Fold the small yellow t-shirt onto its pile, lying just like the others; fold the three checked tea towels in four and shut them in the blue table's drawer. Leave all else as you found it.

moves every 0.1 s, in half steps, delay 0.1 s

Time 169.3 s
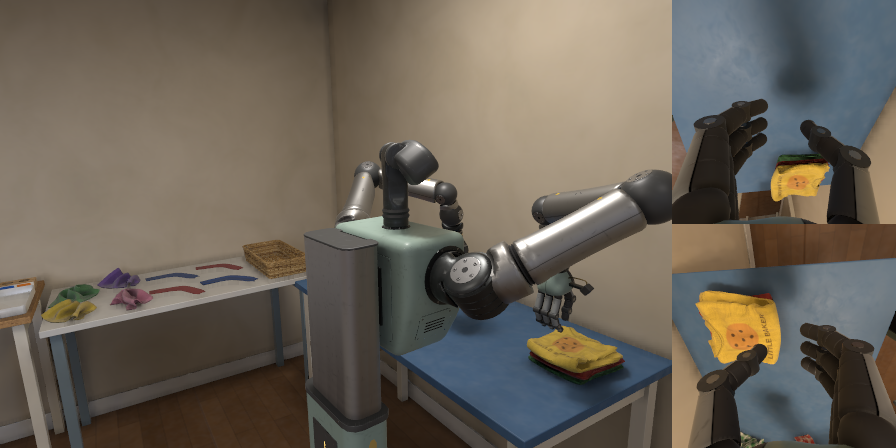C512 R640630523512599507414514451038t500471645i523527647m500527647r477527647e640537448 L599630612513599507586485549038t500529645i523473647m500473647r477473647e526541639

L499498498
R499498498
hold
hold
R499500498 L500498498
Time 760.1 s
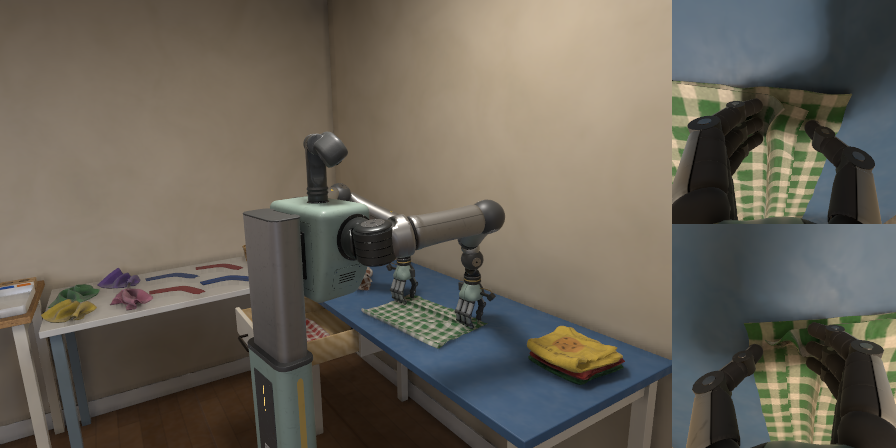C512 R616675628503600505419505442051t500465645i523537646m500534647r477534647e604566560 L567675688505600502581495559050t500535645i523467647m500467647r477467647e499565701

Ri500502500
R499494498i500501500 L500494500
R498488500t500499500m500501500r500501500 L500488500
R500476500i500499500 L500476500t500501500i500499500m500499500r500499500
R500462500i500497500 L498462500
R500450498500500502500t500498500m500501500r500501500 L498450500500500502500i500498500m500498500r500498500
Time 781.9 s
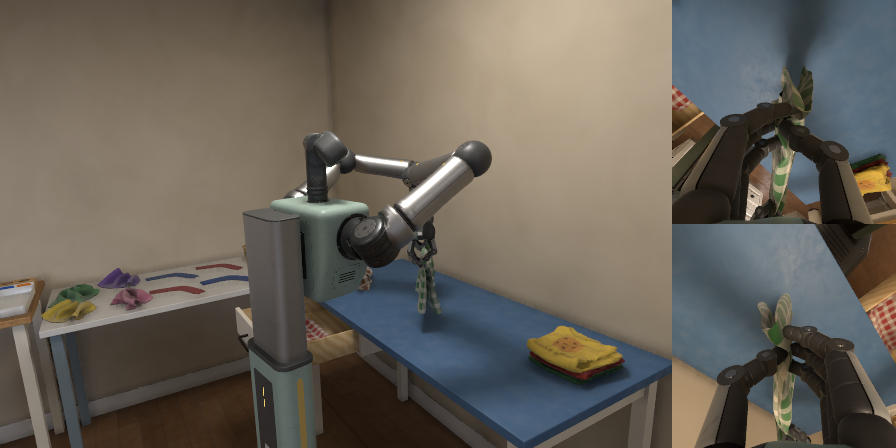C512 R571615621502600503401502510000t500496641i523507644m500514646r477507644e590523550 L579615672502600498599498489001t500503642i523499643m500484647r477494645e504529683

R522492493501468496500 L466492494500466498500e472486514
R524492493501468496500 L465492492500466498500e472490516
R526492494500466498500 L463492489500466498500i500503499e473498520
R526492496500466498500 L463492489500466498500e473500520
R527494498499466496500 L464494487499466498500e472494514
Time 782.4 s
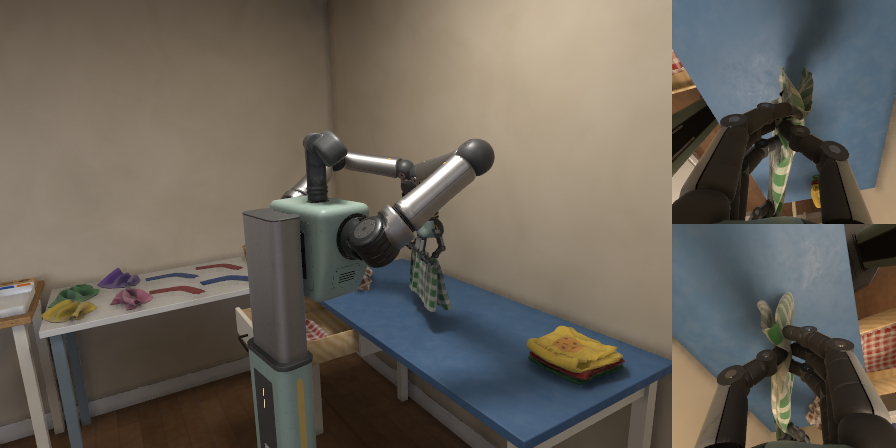C512 R578614620503600505402504479000t500496641i523507644m500514646r477507644e590522545 L570613670504600500598496521001t500503642i523499643m500484647r477494645e495527688

R527494500501466496500 L462496485499466498500m500517494e473488508
R526496502501466496500 L460496485500466498500e473490510
R526496502501466496500 L461496483500466498500
R526496502500470498500 L465496482500470498500t500484491
R522498503500474498500 L469498484500474498500r500509496
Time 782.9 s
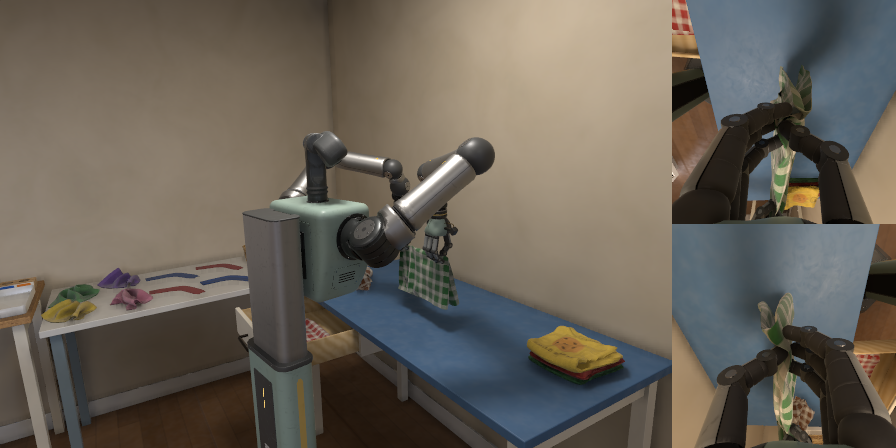C512 R586613621504600506414506450000t500496641i523507644m500514646r477507644e590522544 L561613666507600501586493550001t500503642i523499643m500485647r477494645e487525692

R516498502500482498500 L476498488500480500500
R508498500499490498500 L485498494500488500500
L490498498i500504498
R501500496500500500500
R501500496500500500500
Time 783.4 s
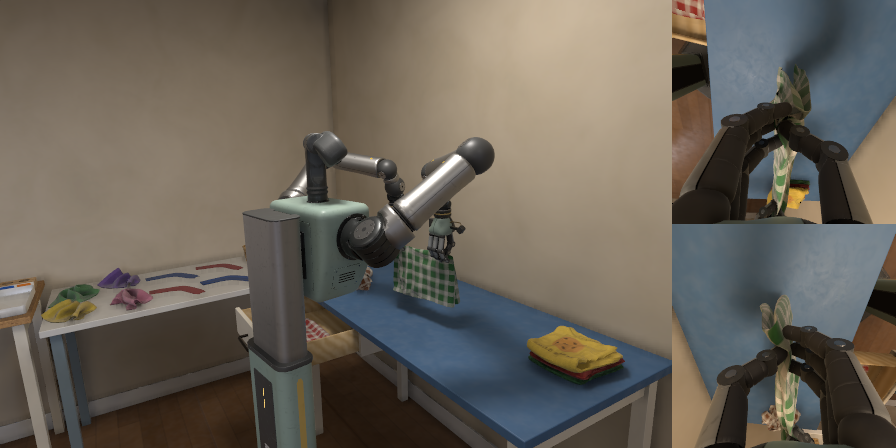C512 R588613622504600507419507441000t500496641i523507644m500514646r477507645e590522544 L557613664507600502581493558001t500503642i523499643m500484647r477493645e485525693

hold
hold
hold
hold
hold
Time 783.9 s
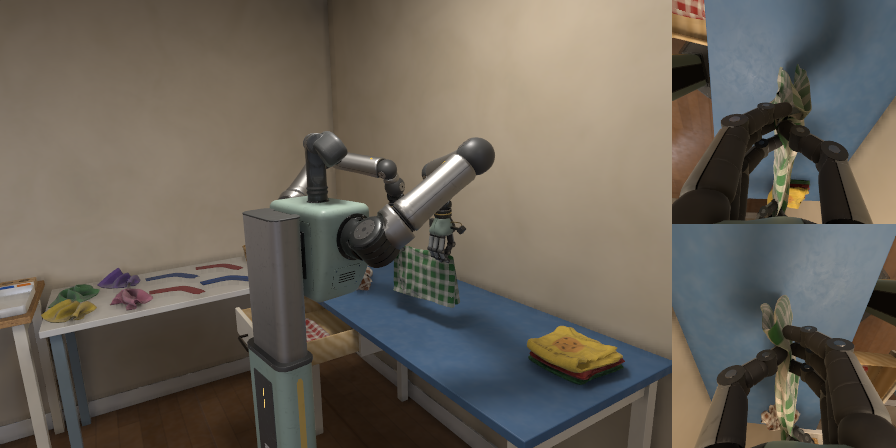C512 R588613622504600506419507441000t500496641i523507644m500514646r477507645e590522544 L557612664507600502581493558001t500503642i523499643m500484647r477493645e485525693

hold
hold
hold
hold
hold
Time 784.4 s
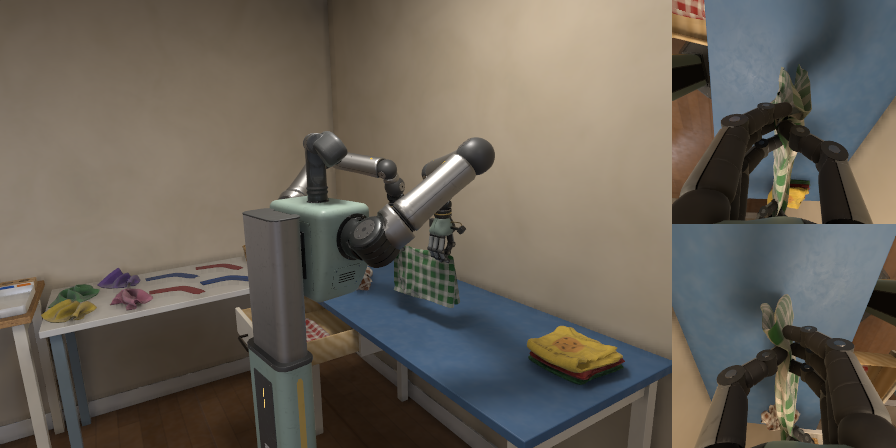C512 R588613622504600506419507441000t500496641i523507644m500514646r477507645e590522544 L557612664507600502581493558001t500503642i523499643m500484647r477493645e485525693

hold
B498500500
B490501498
R497498495 B478502496
B466503493
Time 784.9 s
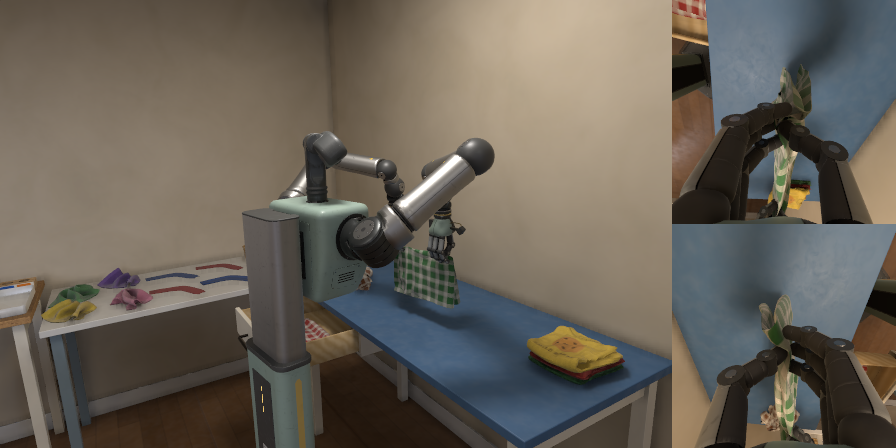C512 R586614620503600506419506442000t500496641i523507644m500514646r477507645e586522541 L556613663507600501581494558001t500503642i523499643m500484647r477493645e482525691

B455504491
B445505489
B439505488
B437506488
B437506488
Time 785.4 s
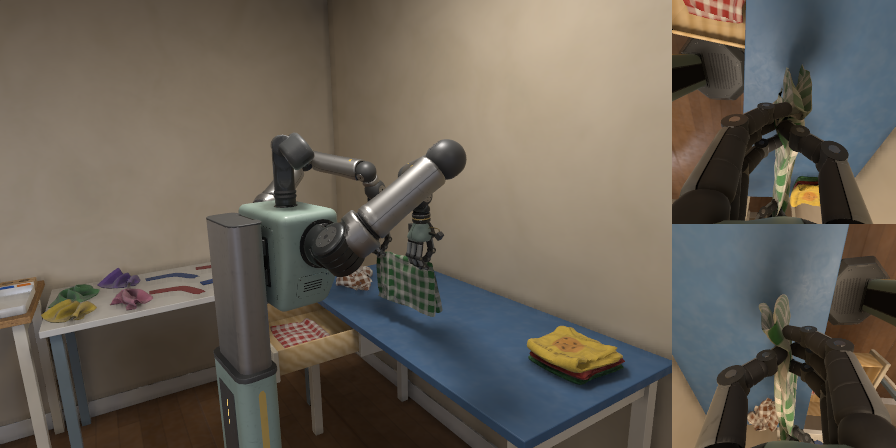C512 R561612599504600507417507445000t500496641i523507644m500514646r477507645e559521522 L532612643507600502584493554001t500503642i523499643m500484647r477493645e461525675

B439506488
B443505489
B449505490
B460503492
B471502494
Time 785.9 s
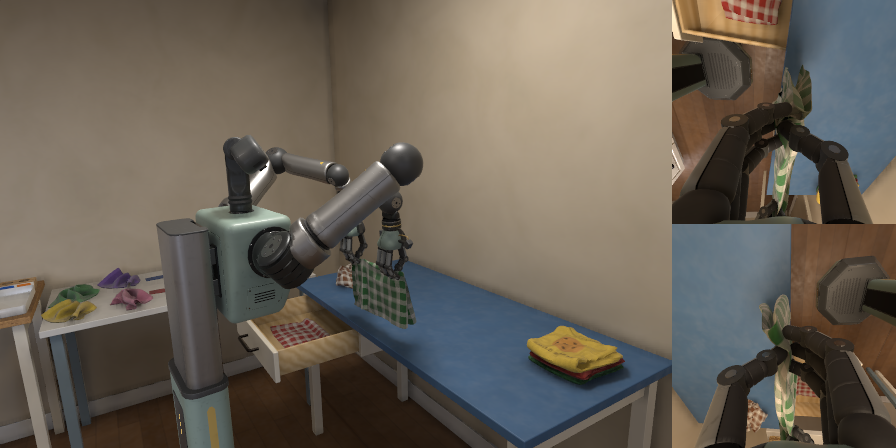C512 R536612581505600506415507448000t500496641i523507644m500514646r477507645e532522504 L509612626508600501586493551001t500503642i523499643m500484647r477493645e441525661

B483501497
B494502499
L503502505 B499507499
B498516498
B494526497
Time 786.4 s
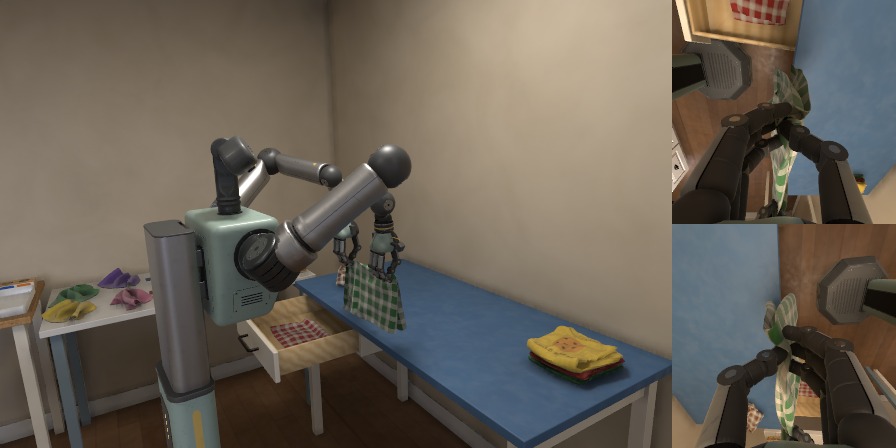C512 R533614581504600506414506449000t500496641i523507644m500514646r477507645e526522504 L507613626507600501586493550001t500503642i523499643m500484647r477493645e436525661

B491536497
B489544496
B488551495
B487556494
B487561494
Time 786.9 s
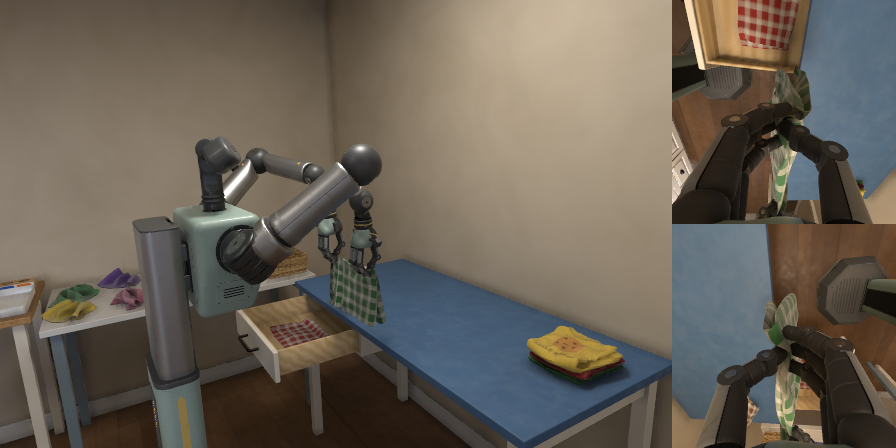C512 R515613597505600506413507450000t500496641i523507644m500514646r477507645e508521520 L489612643508600501587493549001t500503642i523499643m500484647r477493645e420525679

B486563494
B486566494
B485568493
B485567493
B485564494
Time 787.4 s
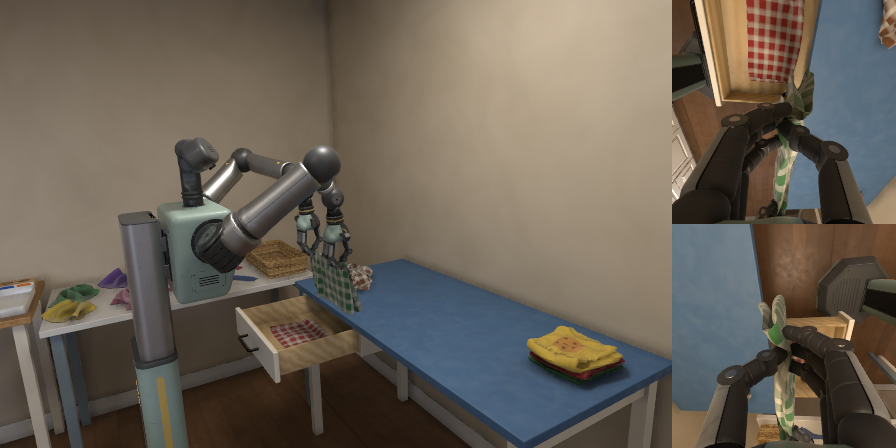C512 R492613622505600506412507453000t500496641i523507644m500514646r477507645e483522544 L467613668507600501588493547001t500503642i523499643m500484647r477493645e399525706

B486561495
B488556495
B489551495
B490544495
B492536496
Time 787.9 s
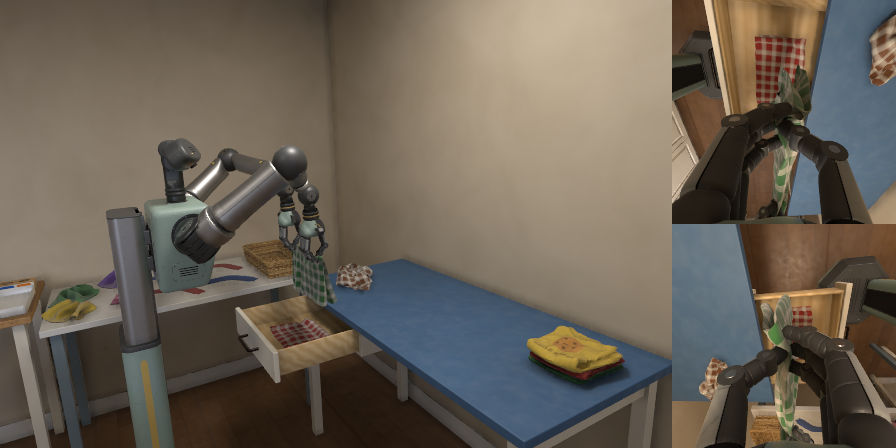C512 R473613643505600505411507454000t500496641i523507644m500514646r477507645e462522565 L449613690508600500589493545001t500503642i523499643m500484647r477493645e382525728

B494528497
B496518498
B498509499
hold
hold
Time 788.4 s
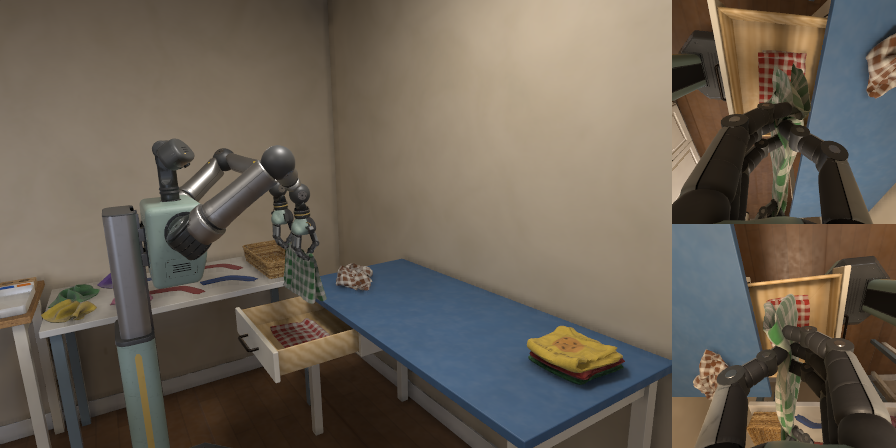C512 R467613649505600506411507455000t500496641i523507644m500514646r477507645e456522572 L444613696508600500589493544001t500503642i523499643m500484647r477493645e377525735

hold
hold
hold
R496498501 L496498501
R498498500500500500500
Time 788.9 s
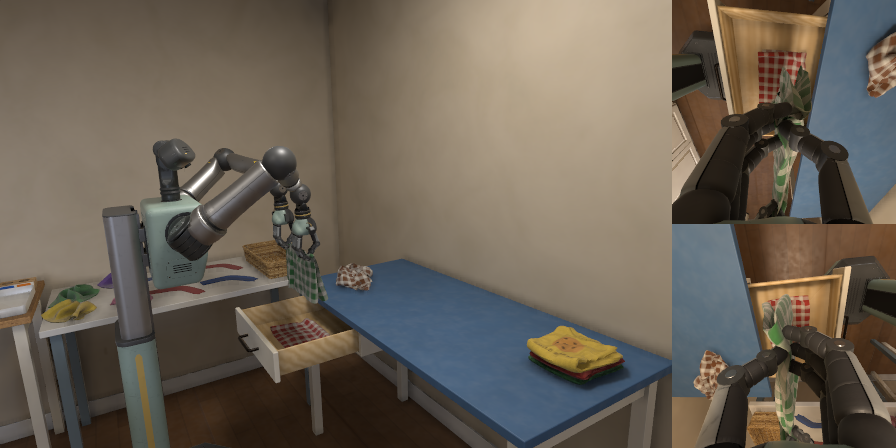C512 R467613649505600506411507455000t500496641i523507644m500514646r477507645e456522572 L444612695507600501589493545001t500503642i523499643m500484647r477493645e377525735

hold
hold
hold
hold
hold
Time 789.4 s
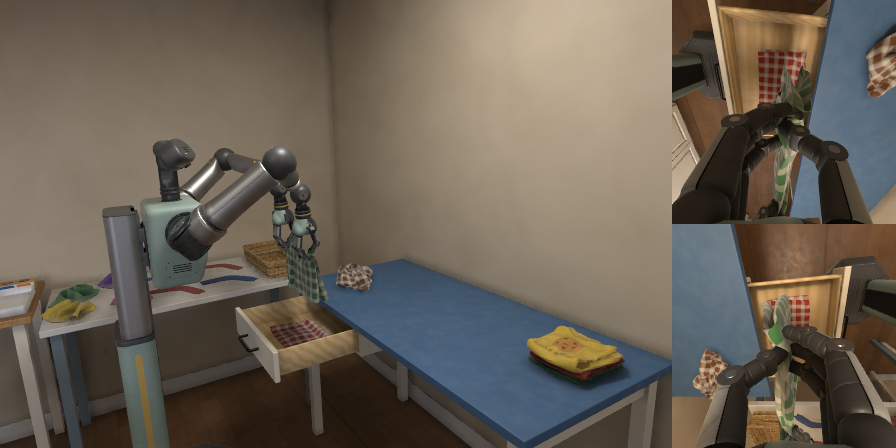C512 R468613648505600506411507454000t500496641i523507644m500514646r477507645e456522572 L444613695507600501589493545001t500503642i523499643m500484647r477493645e377525735

hold
hold
hold
hold
hold
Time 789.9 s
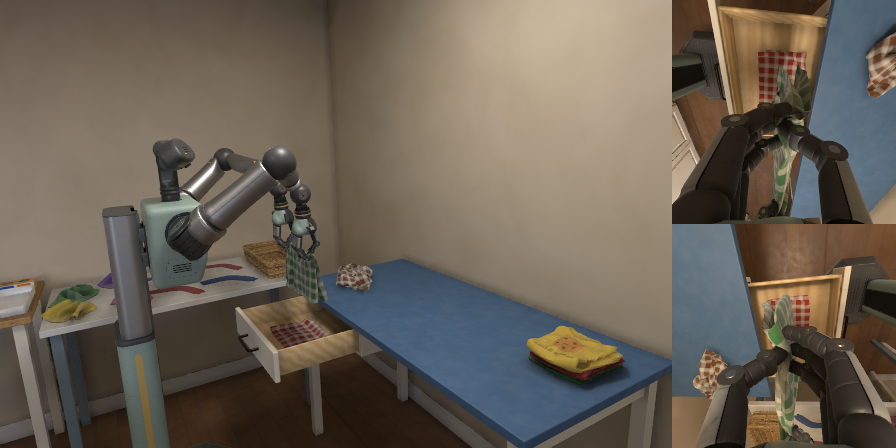C512 R468613648505600506411507454000t500496641i523507644m500514646r477507645e456522572 L444613695507600501589493545001t500503642i523499643m500484647r477493645e377525735

hold
hold
hold
hold
hold
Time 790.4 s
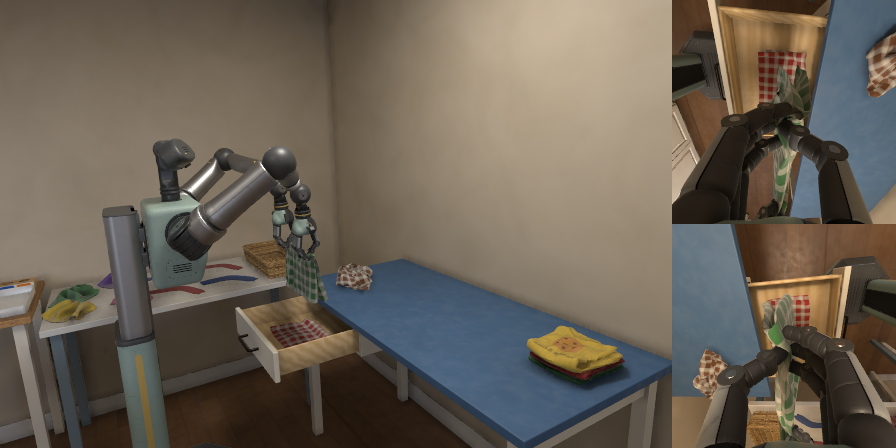C512 R468613649505600506411507454000t500496641i523507644m500514646r477507645e456522572 L444613695507600501589493545001t500503642i523499643m500484647r477493645e377525735

hold
hold
hold
R492504498 L492504500
R484510496 L484510500
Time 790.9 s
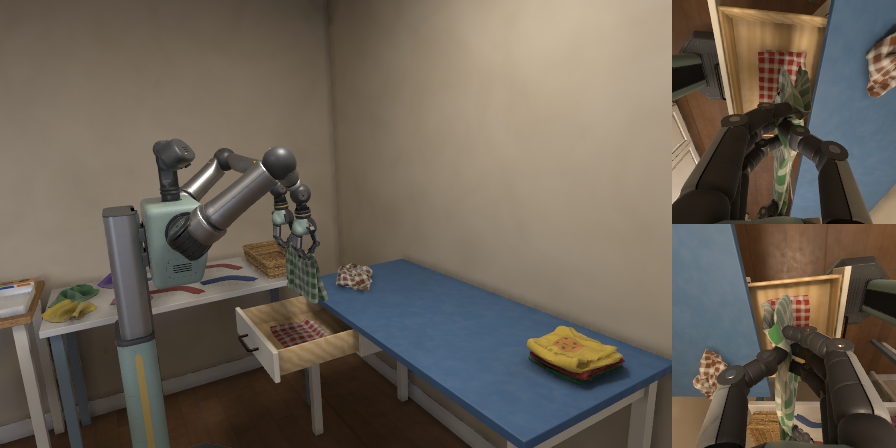C512 R467613649505600506411507454000t500496641i523507644m500514646r477507645e456522572 L443613695507600501589493545001t500503642i523499643m500484647r477493645e377525735

R470520497498502501500 L471522499500500502500
R458532496 L459532501497500503500
R451542497499500504500 L451542501497500503500
R448548496499500504500 L447550500499500504500
R450554494497502503500 L447554498499500504500
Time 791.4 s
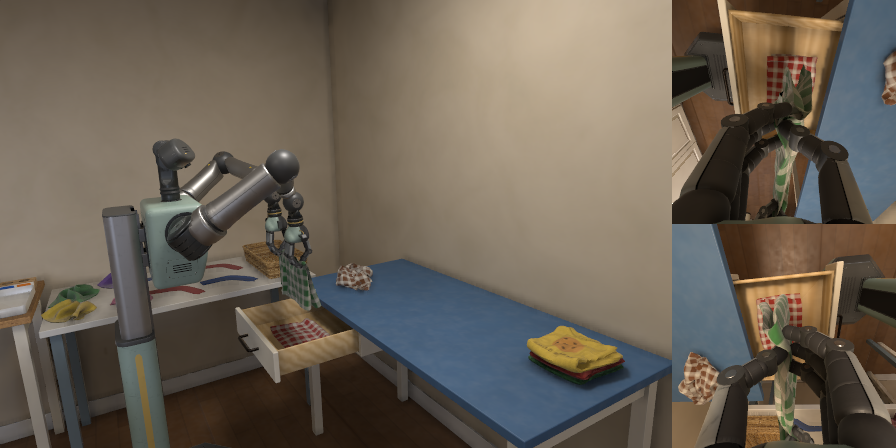C512 R457622648503600505411504454000t500496641i523507644m500514646r477507645e459526574 L433622695505600499589495545001t500503642i523499643m500484647r477493645e374530741

R452556493497502503500 L449556496499500506500
R455558489497502503500e514526520 L454558493497500505500e503526515
R460558487497500503500e514526520 L461560493
R464560485499500504500e516530518 L465560490500500502500
R469562484 L468562488
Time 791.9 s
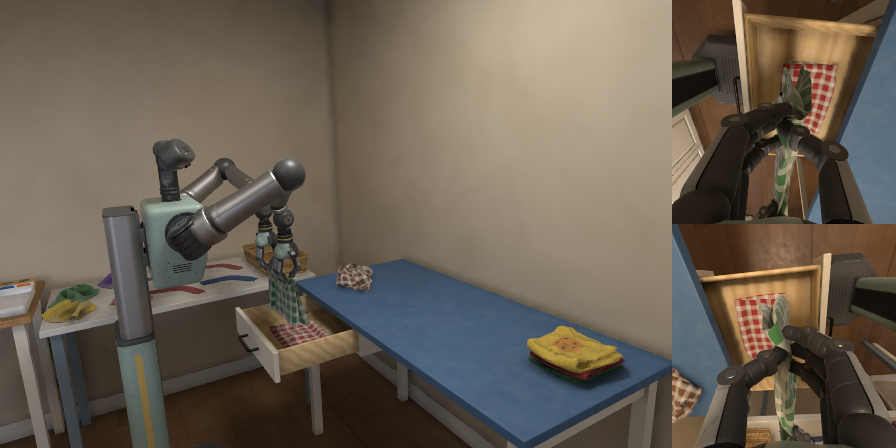C512 R446638646499600502411501454000t500496641i523507644m500514646r477507645e463532579 L422638693502600498589499546001t500503642i523499643m500484647r477493645e374538745

R473566483 L470564487500500502500
R475566484 L474566488
R477560486 L478562491
R480554487 L481554492
R486538491 L487538495
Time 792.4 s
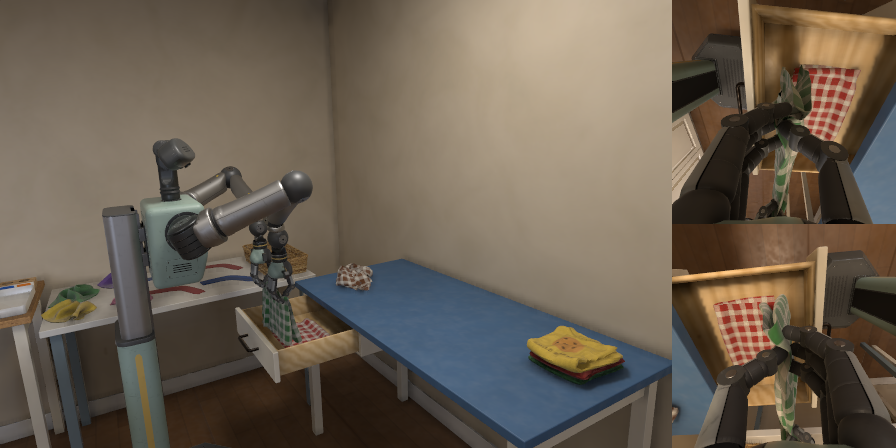C512 R441654643499600503411500454000t500496641i523507644m500514646r477507645e467543584 L417654690502600497589500546001t500503642i523499643m500484647r477493645e380548746

R492524492 L490526498
R496512493 L494512499
R497504495
hold
hold
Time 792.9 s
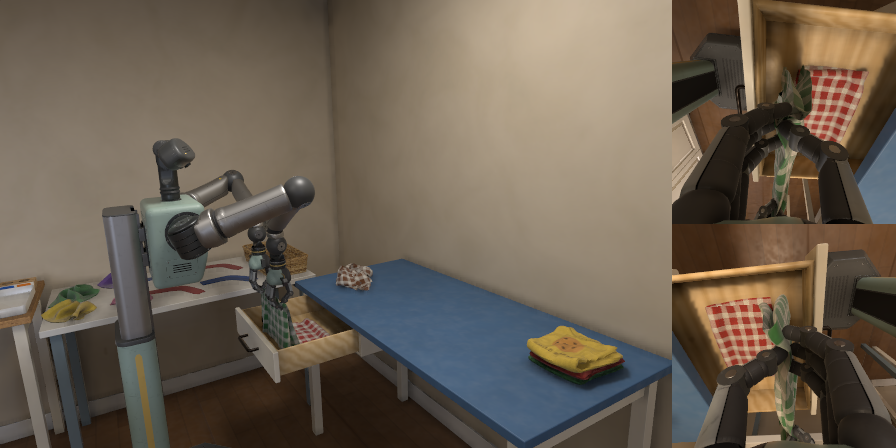C512 R440658643499600503411500454000t500496641i523507644m500514646r477507645e468545585 L416658689502600497589500546001t500503642i523499643m500484647r477493645e381550746

hold
R499504496 L498506501
R501512496e498504508 L500512502
R502524499 L501524502
R506532501 L505534505e513518497
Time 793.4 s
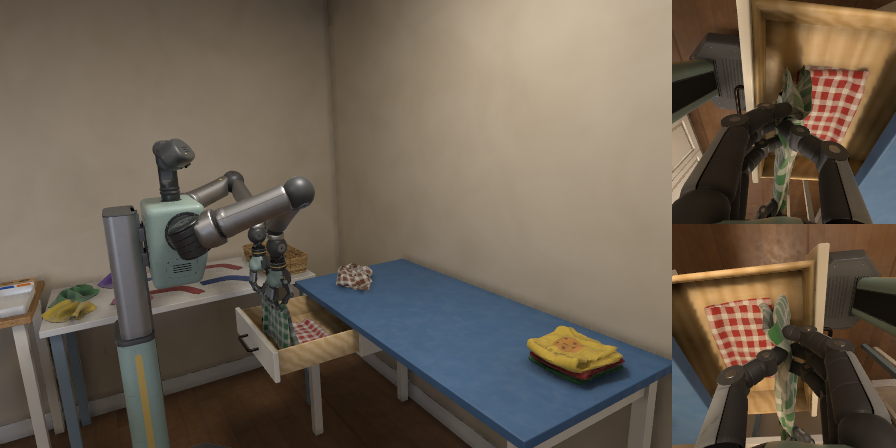C512 R440661643499600503411500454000t500496641i523507644m500514646r477507645e468546586 L416660689502600497589500546001t500503642i523499643m500484647r477493645e382552746

R512534503499502498500 L510536509502500500500
R519534507501502496500 L518534512503500497500
R528528511501500494500 L527530517503500495500
R536524515503500495500 L536526521503502495500
R540524515503502495500 L538524523503502497500
